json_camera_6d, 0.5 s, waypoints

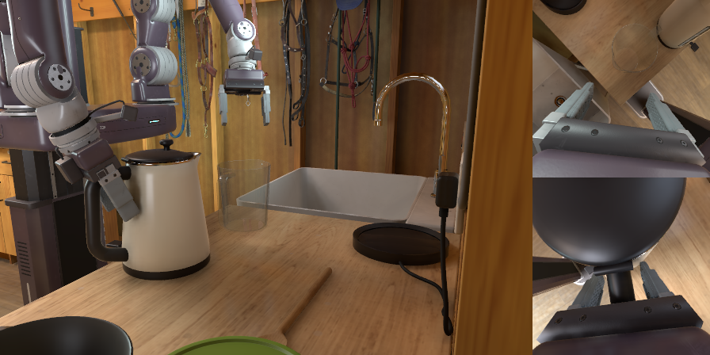R -246 48 705, 32 82 46, 65 16 -74, 64. L -51 -142 1035, 6 99 -15, -97 3 -22, 94. Camera 317, -1 -98 -21
{"right": {"position": [-0.246, 0.048, 0.705], "rotation": [0.688, -0.542, 0.483, 0.649, 0.162, -0.743], "gripper": 0.064}, "left": {"position": [-0.051, -0.142, 1.035], "rotation": [0.216, -0.160, -0.963, -0.975, 0.026, -0.222], "gripper": 0.094}}

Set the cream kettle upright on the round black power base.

{"right": {"position": [-0.245, 0.048, 0.705], "rotation": [0.688, -0.542, 0.483, 0.648, 0.161, -0.744], "gripper": 0.000}, "left": {"position": [-0.051, -0.142, 1.035], "rotation": [0.215, -0.161, -0.963, -0.975, 0.026, -0.222], "gripper": 0.094}}
